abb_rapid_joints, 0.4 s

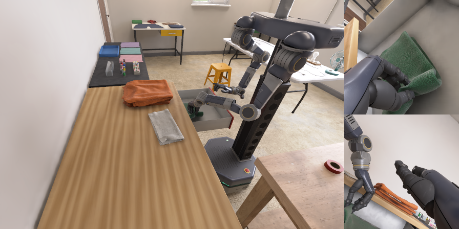R joints -12 -56 -3 76 9 80 -5, 179 -193 832, 88 6 -47, 47 3 88, 0, tips 64 96 80, 23 85 106, 5 84 111, -14 84 107, -36 115 94. L joints 5 28 -66 64 54 -50 -51, 372 -114 733, 0 0 -100, 0 100 0, 4, tips 24 -35 125, 27 -56 127, 5 -53 126, -13 -47 121, -28 -50 109. Torso joints 635. Base. Camera 790 821 1507, -19 -76 -62, -98 22 4
T_ROB_R: MoveAbsJ [-11.5,-55.5,-2.8,75.8,8.8,79.5,-5.3], vmax, fine, tool0;
T_ROB_R: g_MoveTo 0.0;
T_ROB_R: Set_thumb [64.0,95.7,79.8];
T_ROB_R: Set_index [22.6,84.5,106.0];
T_ROB_R: Set_middle [5.0,84.2,111.4];
T_ROB_R: Set_ring [-13.7,84.1,107.1];
T_ROB_R: Set_little [-35.7,115.1,93.8];
T_ROB_L: MoveAbsJ [5.2,27.5,-65.7,64.4,54.1,-50.4,-51.2], vmax, fine, tool0;
T_ROB_L: g_MoveTo 4.1;
T_ROB_L: Set_thumb [23.8,-35.4,125.1];
T_ROB_L: Set_index [26.5,-56.3,126.7];
T_ROB_L: Set_middle [4.6,-52.7,125.5];
T_ROB_L: Set_ring [-12.9,-47.0,121.2];
T_ROB_L: Set_little [-28.0,-49.5,108.7];
Set_torso [635.4];
Set_base [0.0,0.0,0.0];

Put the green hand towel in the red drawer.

T_ROB_R: Set_thumb [64.1,95.5,79.3];
T_ROB_R: Set_index [22.6,84.6,105.9];
T_ROB_R: Set_middle [5.0,84.0,111.3];
T_ROB_R: Set_ring [-13.7,84.2,107.0];
T_ROB_R: Set_little [-36.2,115.5,94.3];
T_ROB_L: MoveAbsJ [11.6,24.1,-66.2,64.0,54.6,-51.2,-58.5], vmax, fine, tool0;
T_ROB_L: g_MoveTo 0.4;
T_ROB_L: Set_thumb [18.7,-67.2,110.7];
T_ROB_L: Set_index [20.0,-37.7,118.7];
T_ROB_L: Set_middle [4.2,-45.0,121.8];
T_ROB_L: Set_ring [-12.8,-47.7,122.0];
T_ROB_L: Set_little [-27.9,-49.5,108.7];
Set_base [-0.1,0.0,0.0];
